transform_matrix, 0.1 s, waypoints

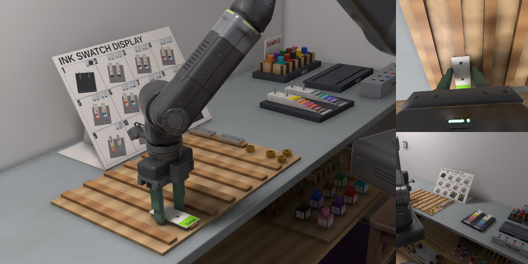R 234 538 27, 0 0 -100, 37 -93 1, 47. Base. Camera -626 911 566, 82 -43 -37, -48 -88 -4
matrix: 0.927 0.374 0.003 0.234 0.374 -0.927 -0.004 0.538 0.001 0.005 -1.000 0.027; gripper: 0.047
base: 0.000 0.000 0.000

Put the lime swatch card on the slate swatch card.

matrix: 0.927 0.374 0.003 0.233 0.374 -0.927 -0.003 0.537 0.002 0.004 -1.000 0.027; gripper: 0.007
base: 0.000 -0.001 0.000
